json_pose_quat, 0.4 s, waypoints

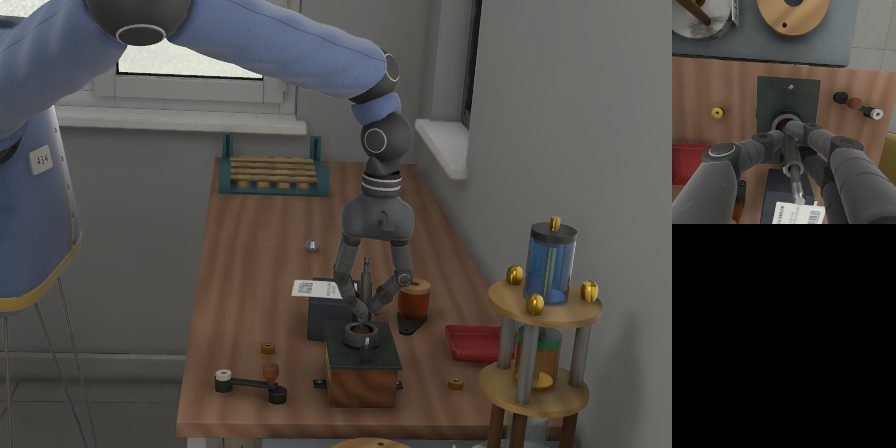R 740 -285 147, -3 -1 -100, -99 -11 3, 0, tips 0 -11 176, 15 11 178, -15 9 178. Base. Camera 703 -1702 737, -1 95 -31, 100 3 6
{"arm": {"position": [0.740, -0.285, 0.147], "rotation": [0.015, 0.745, -0.667, -0.010], "gripper": 0.000, "thumb": [0.000, -0.011, 0.176], "index": [0.015, 0.011, 0.178], "middle": [-0.015, 0.009, 0.178]}, "base": [0.000, 0.000, 0.000]}

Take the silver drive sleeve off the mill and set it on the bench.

{"arm": {"position": [0.741, -0.285, 0.226], "rotation": [0.014, 0.739, -0.674, -0.010], "thumb": [0.000, -0.002, 0.172], "index": [0.015, 0.003, 0.175], "middle": [-0.015, 0.000, 0.174]}}
